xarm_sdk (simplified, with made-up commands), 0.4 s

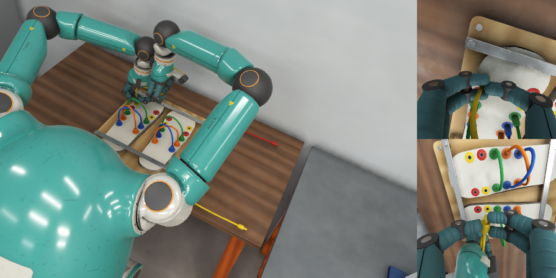R 471 -6 927, 0 1 -100, -100 6 0, 6, tips 0 -14 129, 12 9 130, -12 9 131. L 501 98 821, -2 10 -99, 23 -97 -11, 0, tips 0 6 126, 12 -4 129, -12 -4 129. Base. Camera -280 -398 1752, 62 17 -76, 43 -89 15
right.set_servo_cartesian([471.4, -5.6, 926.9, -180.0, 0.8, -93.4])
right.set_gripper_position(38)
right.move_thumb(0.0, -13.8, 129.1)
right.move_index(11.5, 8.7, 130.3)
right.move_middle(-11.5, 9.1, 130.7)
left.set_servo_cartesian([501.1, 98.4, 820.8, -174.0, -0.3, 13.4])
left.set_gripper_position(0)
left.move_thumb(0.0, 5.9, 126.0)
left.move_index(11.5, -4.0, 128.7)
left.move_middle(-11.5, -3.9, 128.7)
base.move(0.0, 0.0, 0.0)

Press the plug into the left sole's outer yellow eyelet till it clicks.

right.set_servo_cartesian([474.2, -5.7, 927.1, -180.0, 0.8, -92.4])
right.set_gripper_position(0)
right.move_thumb(0.0, -8.1, 125.6)
right.move_index(11.5, 3.4, 127.5)
right.move_middle(-11.5, 4.1, 127.5)
left.set_servo_cartesian([501.0, 102.7, 840.7, -179.7, 0.1, 13.3])
left.set_gripper_position(218)
left.move_thumb(0.0, 25.9, 131.0)
left.move_index(11.5, -24.1, 130.9)
left.move_middle(-11.5, -24.1, 130.9)
base.move(-0.1, -0.1, 0.0)
